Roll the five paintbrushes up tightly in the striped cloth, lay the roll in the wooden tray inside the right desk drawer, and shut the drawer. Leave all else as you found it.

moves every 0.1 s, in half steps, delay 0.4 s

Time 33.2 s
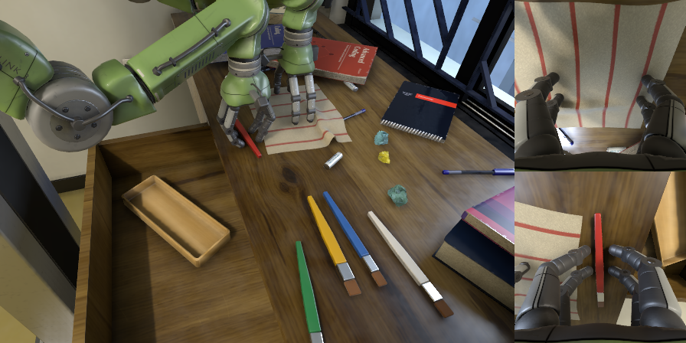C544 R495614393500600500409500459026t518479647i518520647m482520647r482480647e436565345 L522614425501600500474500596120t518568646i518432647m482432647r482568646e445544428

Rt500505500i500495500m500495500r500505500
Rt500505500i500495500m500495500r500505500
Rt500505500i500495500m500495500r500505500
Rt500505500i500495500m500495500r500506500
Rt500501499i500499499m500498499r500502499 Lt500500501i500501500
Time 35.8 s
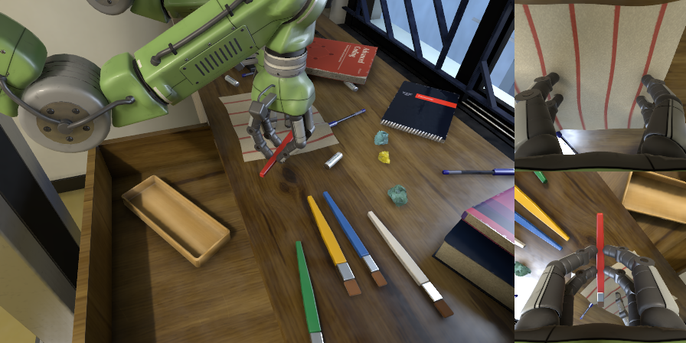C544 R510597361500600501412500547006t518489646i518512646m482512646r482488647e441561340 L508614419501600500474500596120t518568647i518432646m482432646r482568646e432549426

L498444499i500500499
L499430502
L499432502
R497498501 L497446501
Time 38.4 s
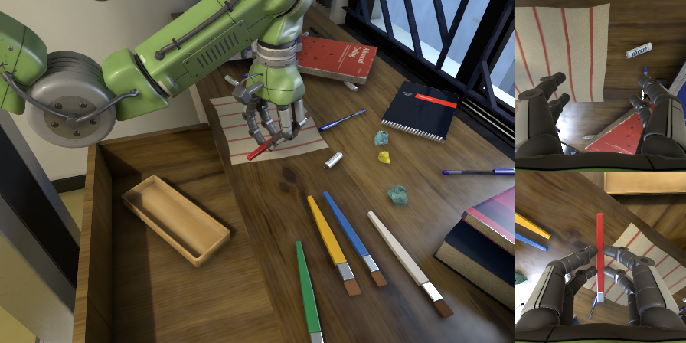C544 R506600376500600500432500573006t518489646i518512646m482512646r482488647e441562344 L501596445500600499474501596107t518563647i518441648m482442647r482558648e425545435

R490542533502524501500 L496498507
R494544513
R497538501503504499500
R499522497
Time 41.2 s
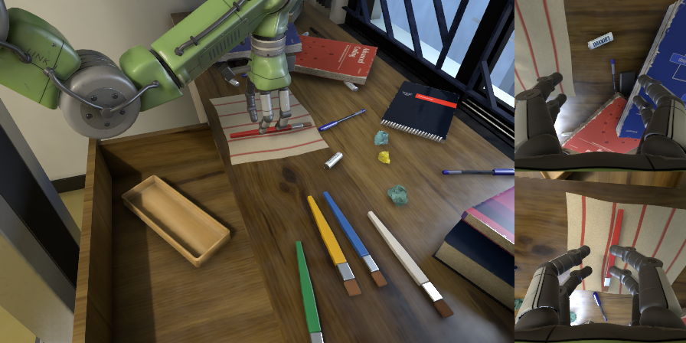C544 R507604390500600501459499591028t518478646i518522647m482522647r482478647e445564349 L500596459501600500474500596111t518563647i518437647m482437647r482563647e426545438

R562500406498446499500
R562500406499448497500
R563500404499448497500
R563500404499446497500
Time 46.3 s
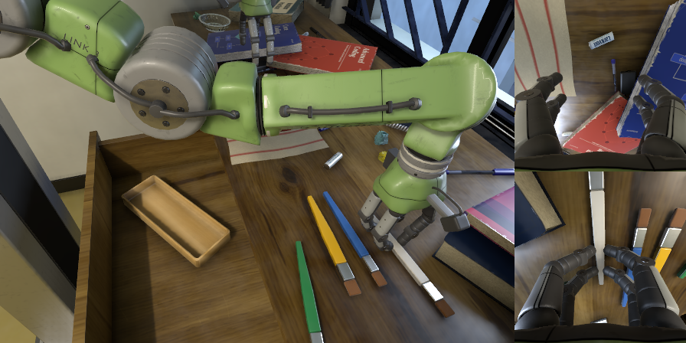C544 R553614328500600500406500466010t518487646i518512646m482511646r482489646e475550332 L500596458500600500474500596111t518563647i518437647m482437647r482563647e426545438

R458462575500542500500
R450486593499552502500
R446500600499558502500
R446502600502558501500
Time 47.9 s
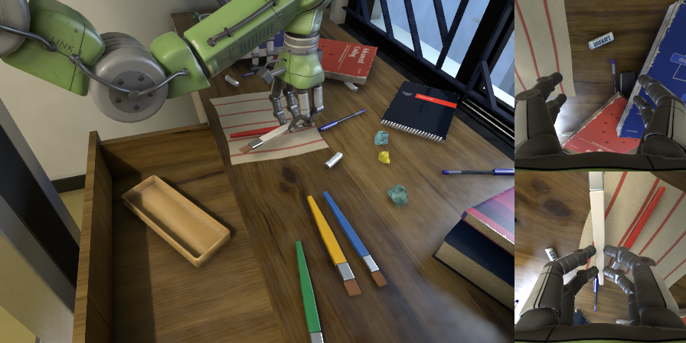C544 R517603396501600500446501584010t518487646i518512646m482511646r482489646e454560355 L500596459500600500474500596111t518563647i518437647m482437647r482563647e426545438

R490544515
R496538503
R499522497
hold
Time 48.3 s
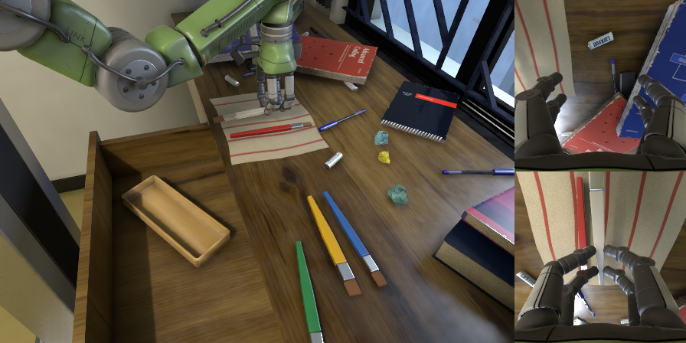C544 R509607410500600499471501596010t518487646i518512646m482511646r482489646e452560360 L500596459501600500474500596111t518563647i518437647m482437647r482563647e426545438

hold
hold
hold
hold
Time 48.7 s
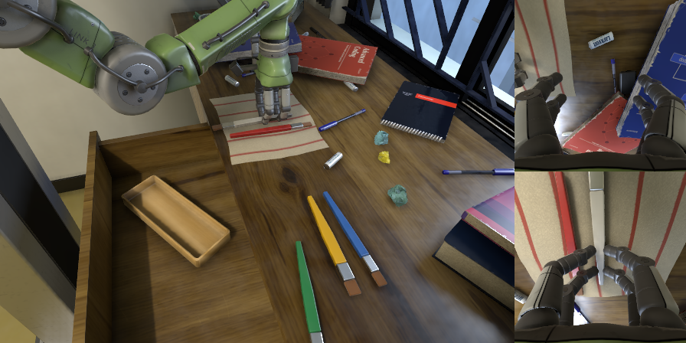C544 R509614411500600500474500597010t518487646i518512646m482511646r482489646e452562360 L500596459501600500474500596111t518563647i518437647m482437647r482563647e426545438

R500498496
hold
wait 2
R500496500t500505498i500492497m500492497r500508497
Rt500499500i500499500m500499500r500501500
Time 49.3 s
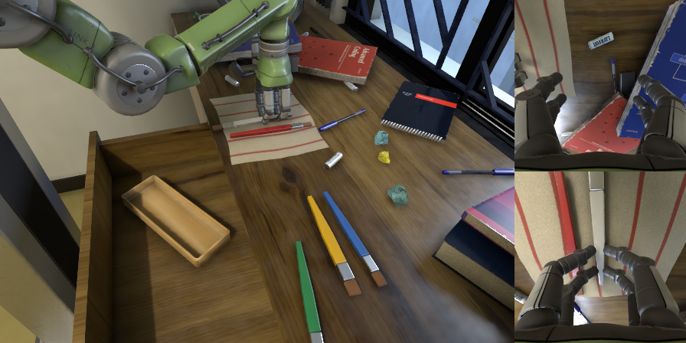C544 R509614411500600500474500596010t518487646i518512646m482511646r482489646e452562360 L500596459501600500474500596111t518563647i518437647m482437647r482563647e426545438

R498496499i500501500m500501500r500499500
Rt500499500i500502500m500502500r500499500
R496496498t500498500i500502500m500502500r500498500
R499490497t500497500i500502500m500502500r500498500
R501472494t500494500i500507500m500507500r500491500
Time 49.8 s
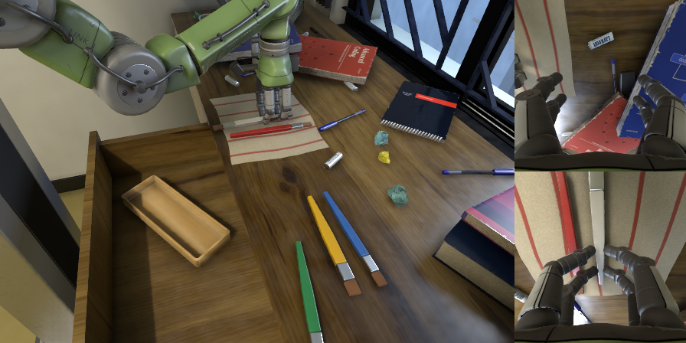C544 R509613411500600500474500596011t518486646i518513647m482512646r482489647e452562360 L500596459501600500474500596111t518563647i518437647m482437647r482563647e426545438

R501454485500494500500m500507500
R508456453500476500500
R517470419500460500500
R522486397500450500500
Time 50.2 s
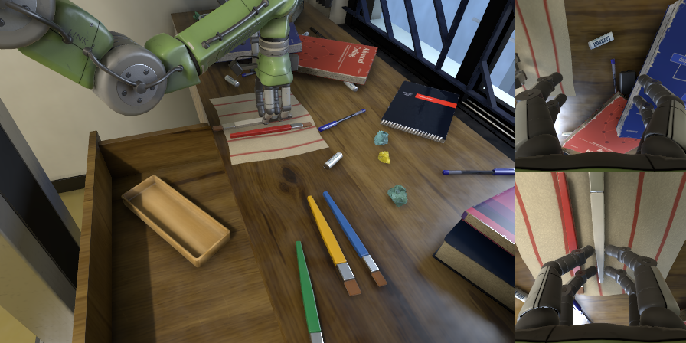C544 R509612411500600500474500597016t518483646i518515647m482514647r482486647e452561360 L500596459501600500474500596111t518563647i518437647m482437647r482563647e426545438

R524494389498444499500
R524500387497442501500
R526502388497442501500
R524502389498442499500
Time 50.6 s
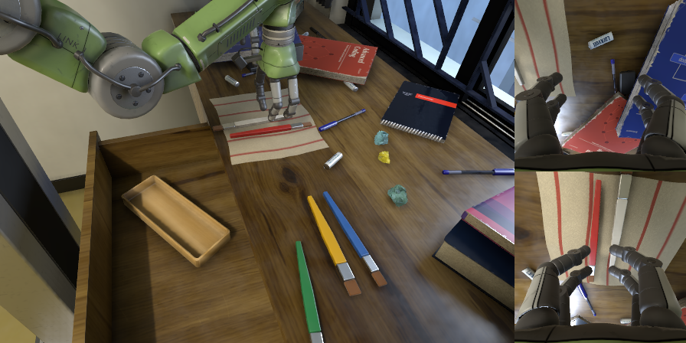C544 R512604399500600501455499589027t518479646i518522647m482521647r482478647e450561353 L500596459501600500474500596111t518563647i518437647m482437647r482563647e426545438

R524502389498444499500
R524502389498444499500
R526500388498442499500
R525500390498442499500
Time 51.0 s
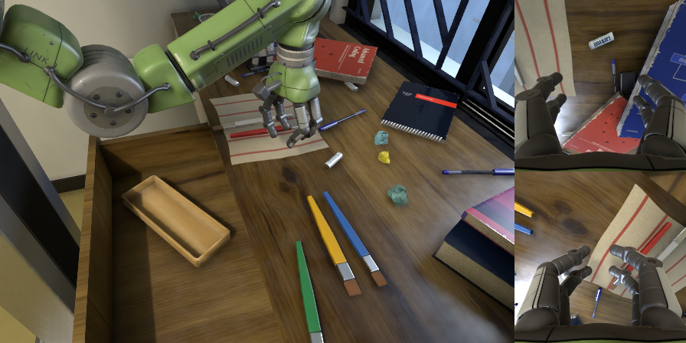C544 R517604375500600501422499563027t518479646i518522647m482521647r482478647e448561345 L500596459501600500474500596111t518563647i518437647m482437647r482563647e426545438

R524500389498442499500
R523502391498444499500
R523500400498448499500
R517500419498458499500
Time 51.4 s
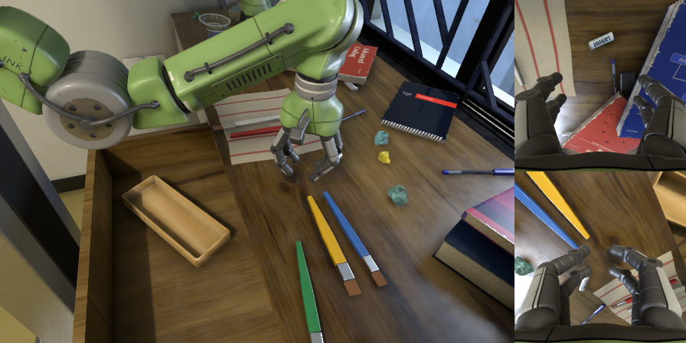C544 R523604351500600501403500526027t518479646i518522647m482521647r482478647e449560339 L500596459501600500474500596111t518563647i518437647m482437647r482563647e426545438

R512498444498470499500
R503500470498484499500
R500498491
hold
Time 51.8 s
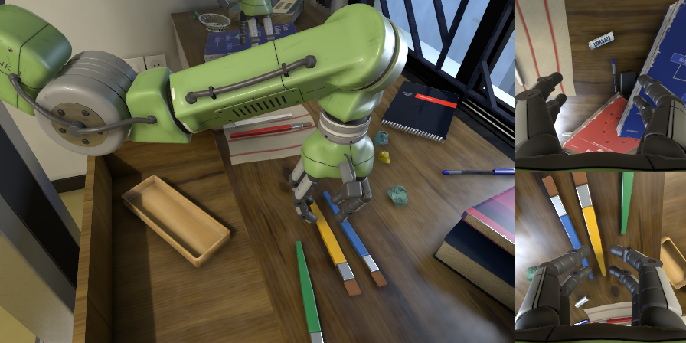C544 R527605332500600501400500491027t518479646i518522647m482521647r482478647e452558334 L500596458501600500474500596111t518563647i518437647m482437647r482563647e426545438

hold
hold
hold
R499500502
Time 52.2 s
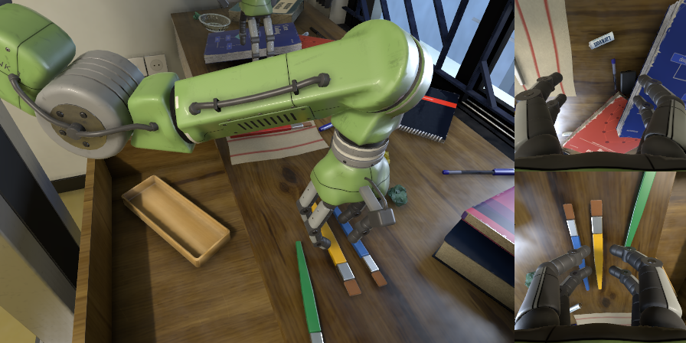C544 R529605324500600500403500477027t518479646i518522647m482521647r482478647e454557332 L500596458501600500474500596111t518563647i518437647m482437647r482563647e426545438

hold
hold
R497498501
hold
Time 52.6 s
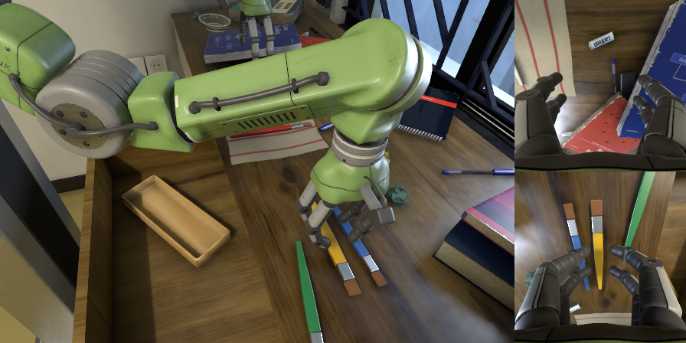C544 R529605324500600500403500477027t518479646i518522647m482521647r482478647e454557332 L500596458500600500474500596111t518563647i518437647m482437647r482563647e426545438

R497500501
R498512499
R499524497
R499530497
R498532499
R498528499
R498522499
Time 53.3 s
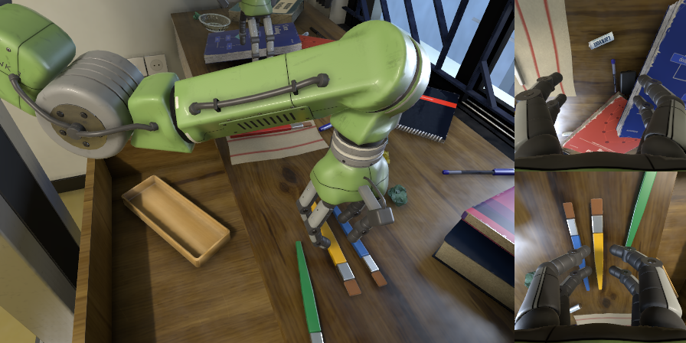C544 R529606324500600500403500477027t518479646i518522647m482521647r482478647e453557332 L500596458501600500474500596111t518563647i518437647m482437647r482563647e426545438

hold
R497502501
hold
hold
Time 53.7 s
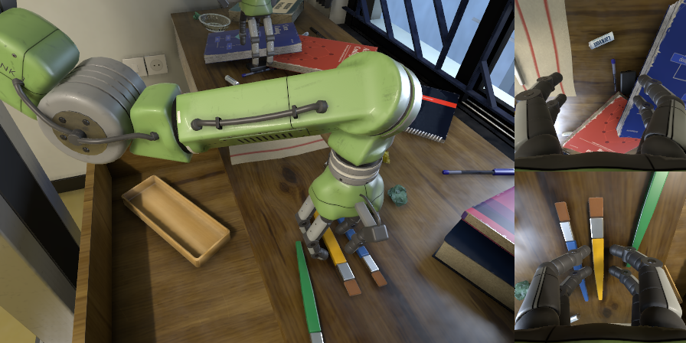C544 R529613324500600500403500478027t518479646i518522647m482521647r482478647e453559332 L500596458501600500474500596111t518563647i518437647m482437647r482563647e426545438

Rt500505500i500495500m500495500r500506500
hold
Rt500505500i500495500m500495500
Rt500505500i500495500m500495500r500506500
Rt500505500i500495500m500495500r500506500
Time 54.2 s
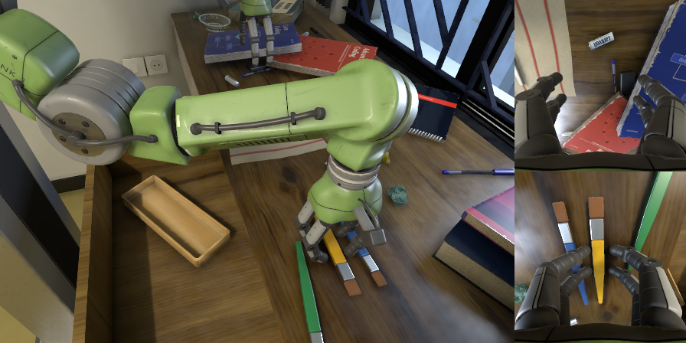C544 R529614324500600500403500478027t518479646i518522647m482521647r482478647e453559332 L500596458501600500474500596111t518563647i518437647m482437647r482563647e426545438

Rt500499500i500499500m500499500r500503500
Rt500504498i500493497m500493497r500507497
Rt500508496i500487494m500487494r500513494
Rt500512495i500483493m500482492r500517492
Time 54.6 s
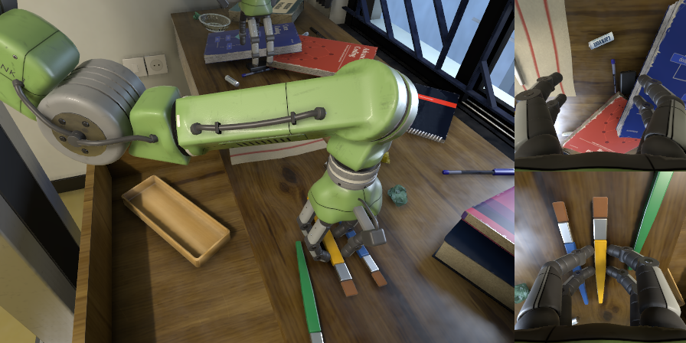C544 R529614324500600500403500478016t518485647i518517647m482516647r482484647e453559332 L500596459501600500474500596111t518563647i518437647m482437647r482563647e426545438

Rm500484493
R497488501
R497466501i500485494
R496446513500506500500
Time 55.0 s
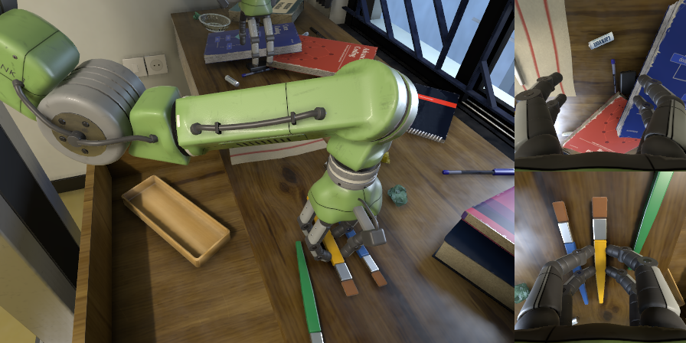C544 R529614324500600500403500478014t518485646i518515646m482515646r482485647e453559332 L500596459500600500474500596111t518563647i518437647m482437647r482563647e426545438

R487436536500516500500
R478448563500528500500
R471474586500540500500
R468494600500546500500
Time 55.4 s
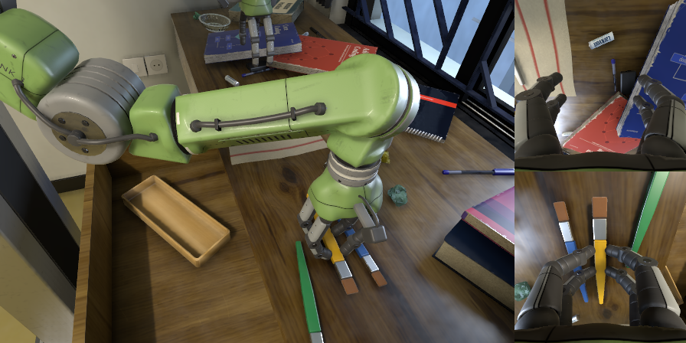C544 R529610324500600500402500478013t518486646i518515646m482514646r482486646e453558332 L500596458500600500474500596111t518563647i518437647m482437647r482563647e426545438

R467500604502548501500
R467502602502548501500
R466504601502548501500
R467502602502548501500
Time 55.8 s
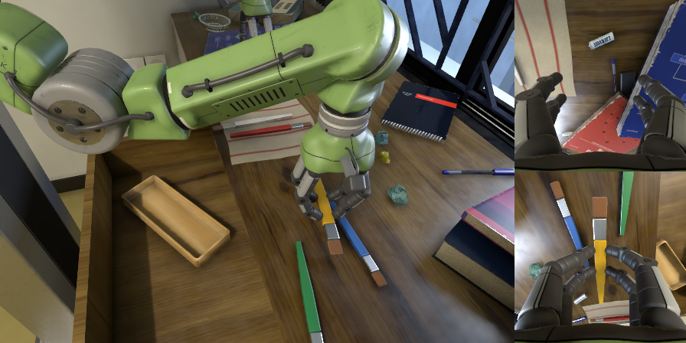C544 R525602339501600500400501501013t518486646i518515646m482514646r482486646e449558337 L500596458500600500474500596111t518563647i518437647m482437647r482563647e426545438

R467500602502548501500
R466500601502548501500
R466500601502546501500
R467502602502548501500
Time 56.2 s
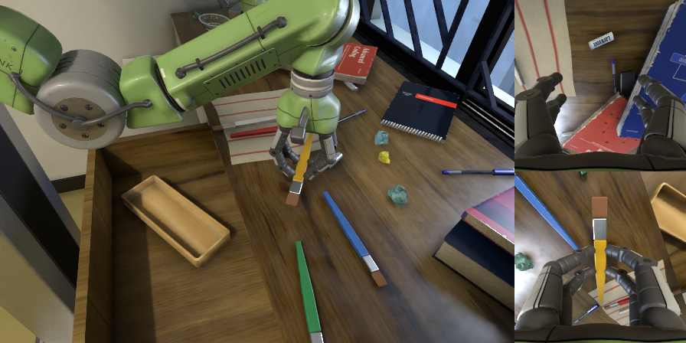C544 R519602358501600500405501532013t518486646i518515646m482514646r482486646e446560341 L500596459500600500474500596111t518563647i518437647m482437647r482563647e426545438

R467502602502548501500
R467500602502548501500
R467500602503548499500
R467502598503546499500
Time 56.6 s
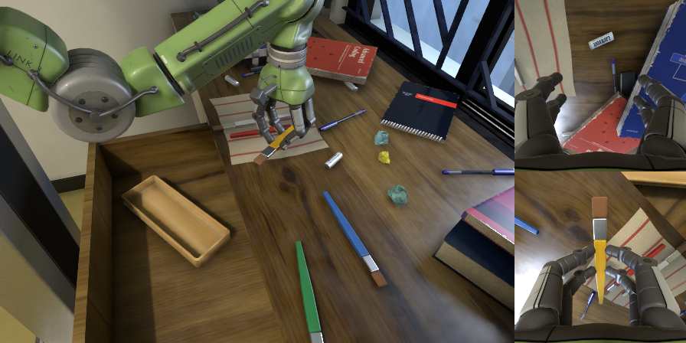C544 R511603382500600499424501565013t518486646i518515646m482514646r482486646e446562348 L500596459500600500474500596111t518563647i518437647m482437647r482563647e426545438

R468506596502546501500
R475516577502538501500
R483532548503524499500
R492540521503512499500
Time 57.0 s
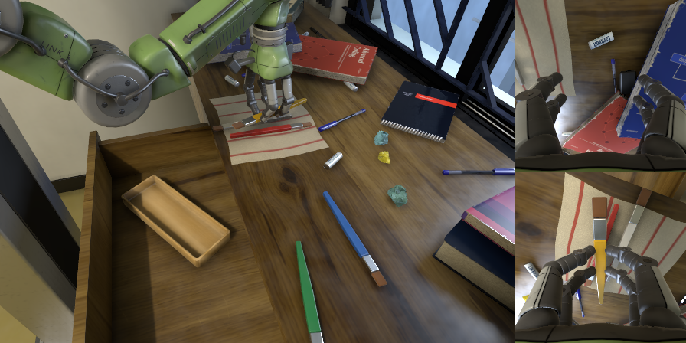C544 R505603402500600499448501585013t518486646i518515646m482514646r482486646e448562355 L500596459500600500474500596111t518563647i518437647m482437647r482563647e426545438

R497540505
R499528497
R499514497
R499502497
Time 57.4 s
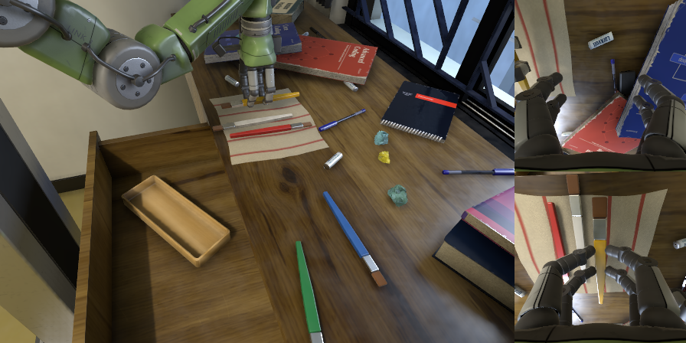C544 R500609419500600499473501596013t518486646i518515646m482514646r482486646e449562363 L500596459501600500474500596111t518563647i518437647m482437647r482563647e426545438

hold
hold
hold
hold
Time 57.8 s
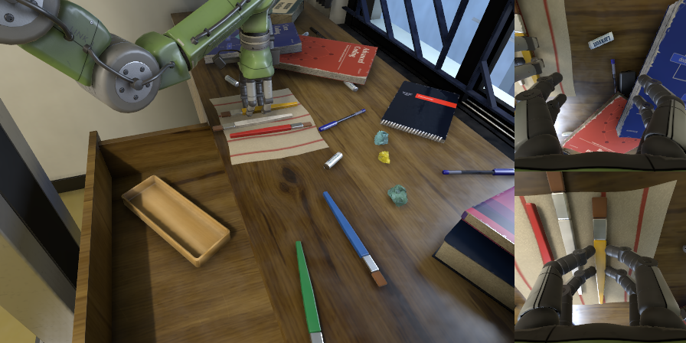C544 R500614419500600500474500597013t518486646i518515646m482514646r482486646e448562362 L500596459501600500474500596111t518563647i518437647m482437647r482563647e426545438

R500498496
hold
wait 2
R496496498t500506498i500492497m500492497r500508497
Rt500499500i500499500m500499500r500501500
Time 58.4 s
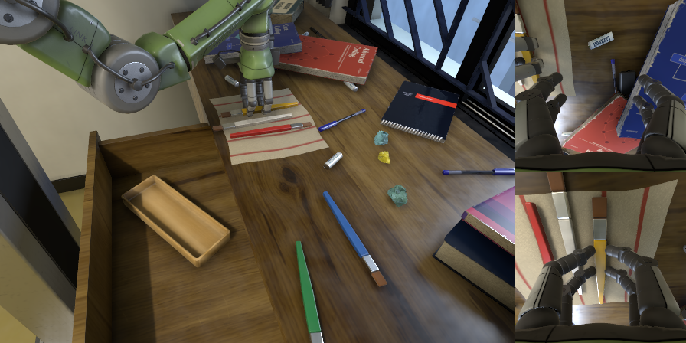C544 R500614419500600500474500597013t518486646i518515646m482514646r482486646e448563362 L500596459501600500474500596111t518563647i518437647m482437647r482563647e426545438

R499496497i500501500m500501500r500499500
Rt500499500i500501500m500501500r500499500
R499496497t500498500i500502500m500502500r500498500
R499492497t500497500i500503500m500503500r500498500
R498480495r500497500
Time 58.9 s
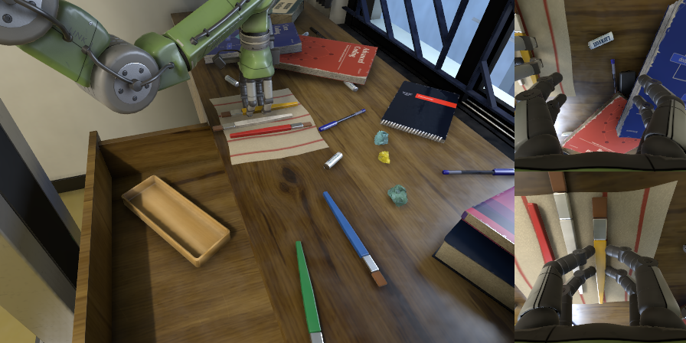C544 R500613419500600500474500597015t518485646i518516646m482515647r482484647e448563362 L500596459501600500474500596111t518563647i518437647m482437647r482563647e426545438

R495468487t500498500m500503500
R491474464t500498500i500502500r500498500
R489490446500498500500
R490508448r500499500
